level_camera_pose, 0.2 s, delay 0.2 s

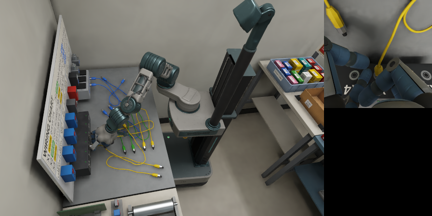R -236 1035 571, -45 89 -10, -47 -33 -82, 43, tips 0 -31 128, -24 0 98, 0 31 157, -31 0 157. Base. Camera 1916, 7 77 63, 100 -10 0
R441759393455589490453467418043t500500500i500500500m500500500r500500500 B500500500

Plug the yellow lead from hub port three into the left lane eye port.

R452752399459591502430470435043
